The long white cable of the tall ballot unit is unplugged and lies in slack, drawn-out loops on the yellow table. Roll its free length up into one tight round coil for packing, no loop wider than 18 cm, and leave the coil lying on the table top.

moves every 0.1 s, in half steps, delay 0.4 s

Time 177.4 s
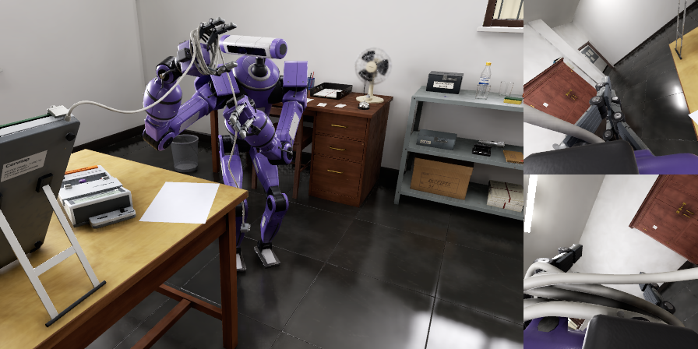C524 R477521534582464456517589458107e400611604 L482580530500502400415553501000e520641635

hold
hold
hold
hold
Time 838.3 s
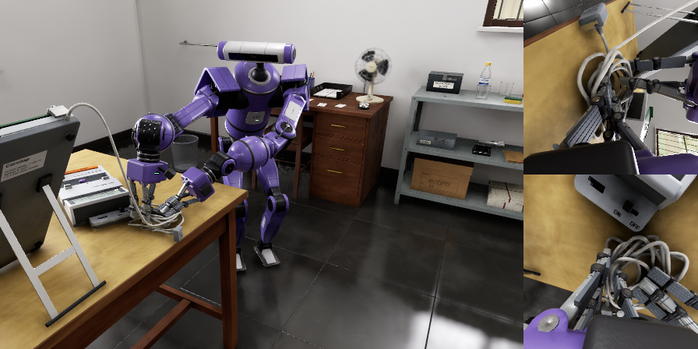C524 R413639499487597480554524581011e412601592 L426644512433541438470409472000e520614616

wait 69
R500502500500498500500
R498508501501492502500 L500502500
R497514499503486503500 L500504500
R497516499503484503500 L500506500
R500514500503482503500 L500506500
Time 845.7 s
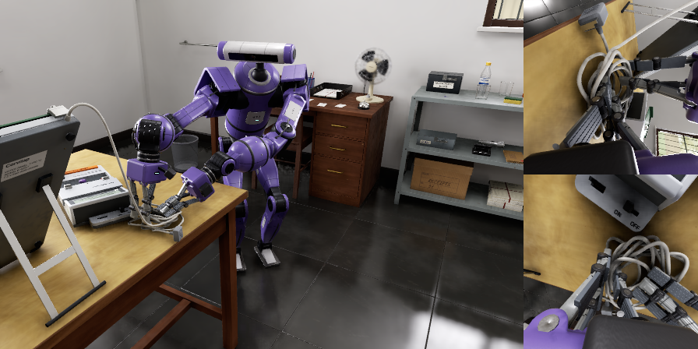C524 R413639499487597480553524581011e412601592 L426644512433541438470409472000e520614616

R499510503502476506500
R498504501505468507500
R498502501505466507500
R500500500505466507500
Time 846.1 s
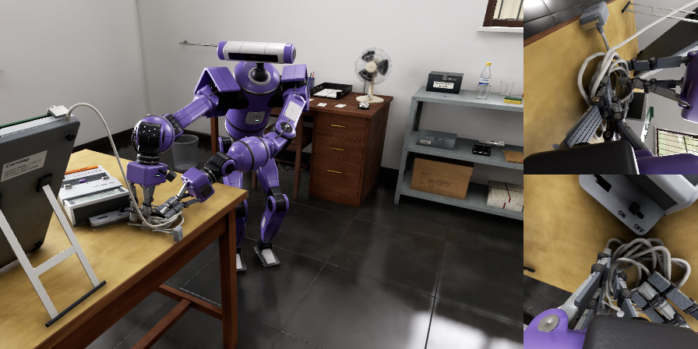C524 R413642498487597480546524586011e412602592 L426644512433541438470409472000e520614616

R499502503505466507500
R498502501505464507500
R496504501505464507500
R497504503505462507500
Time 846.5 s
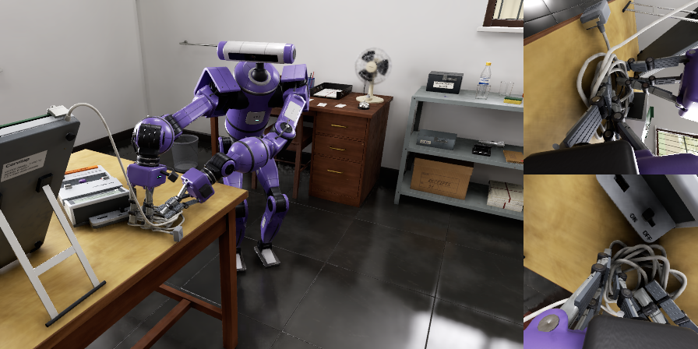C524 R413643498487597479526524594010e411602592 L426645512433541438470409472000e520614616

R497504503505462509500
R497506503505462509500
R497506503508462510500
R496508506507466508500 L500500496500500500500
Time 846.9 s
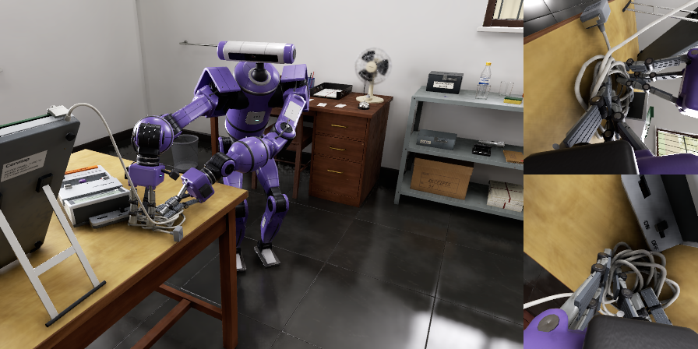C524 R413642498488597478503522597011e410602593 L426645513433541438470409472000e520614616

R498508505503488503500
R498508505500512500500
R498508505499526498500
R497508503499528496500e497502503
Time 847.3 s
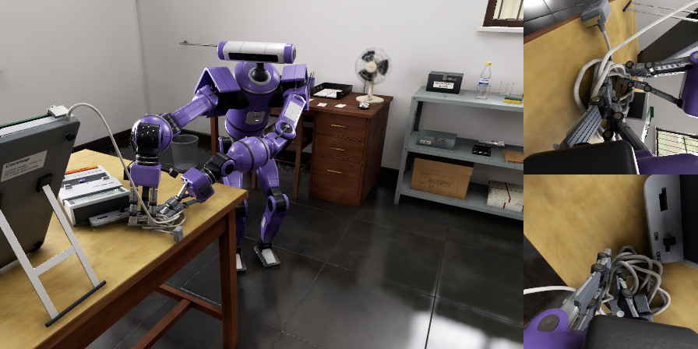C524 R413642498489597478478519596011e410601593 L426645513433541438470409472000e520614616

R495506504497530497500e494500502
R497504503497532497500
R496504501496532495500
R498504501498534494500
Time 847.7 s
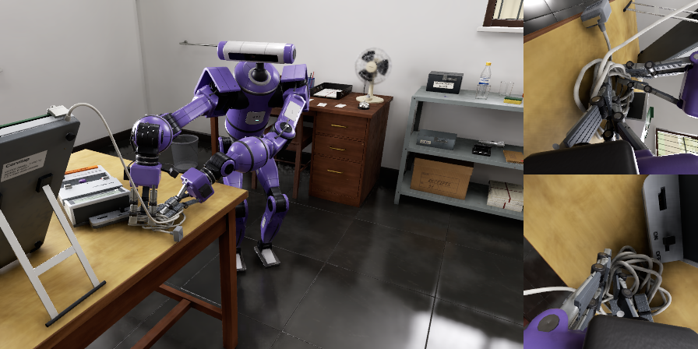C524 R413642498489597478486520597011e410601593 L426645513433541438471409471000e520614616

R498502501498534494500
R498500501496534495500
R497500499495534493500
R499502498495534493500
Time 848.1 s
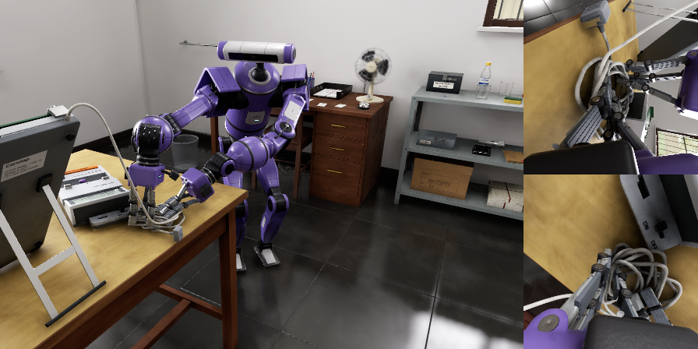C524 R413643498487597478509523597010e410602593 L426645512433541438470409472000e520614616

R501502497495536493500
R502500499495536493500
R500500500495534493500
R499500498496534495500
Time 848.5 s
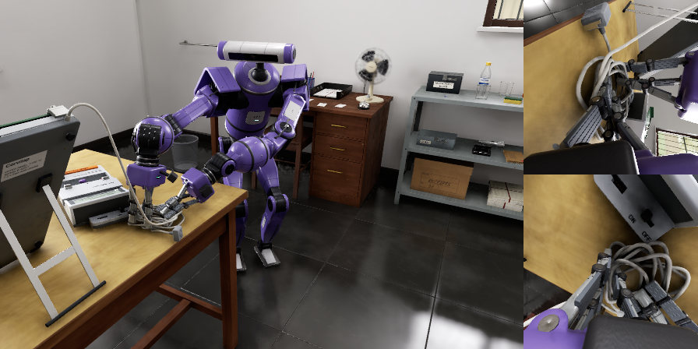C524 R412643498487597479534524591010e411602592 L426645512433541438470409472000e520614616

R501500497496536495500
R502500499495536493500
R502502499495536493500
R501502497495536493500
